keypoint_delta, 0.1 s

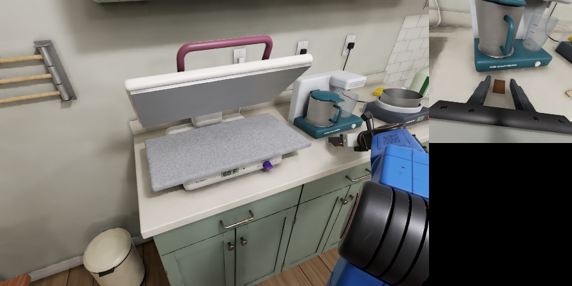R 522 515 773, -2 53 85, 100 0 3, 54. Camera 540, -3 55 84, 100 5 0

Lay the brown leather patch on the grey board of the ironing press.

R500505501
